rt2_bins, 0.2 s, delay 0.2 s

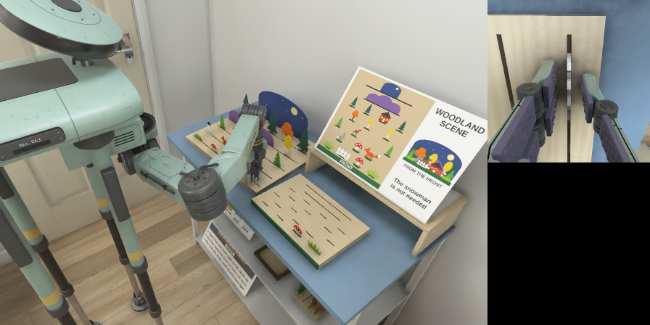R 551 -146 38, 0 0 -100, -100 -8 0, 22. Base. Camera 3 -839 824, 46 62 -63, 81 -59 1

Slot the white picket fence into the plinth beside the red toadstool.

0 128 128 128 128 128 128 255 128 128 128
